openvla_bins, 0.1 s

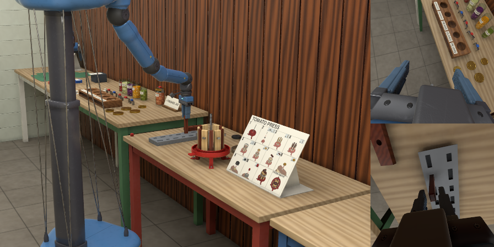R 5 -46 3340, 0 97 24, 50 21 -84, 28. L -717 -416 3572, -4 56 83, 100 -2 6, 94. Base. Camera 1673, 0 -97 -25

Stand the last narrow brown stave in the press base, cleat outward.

128 129 128 128 127 129 0 128 128 128 128 128 128 255 128 128 128
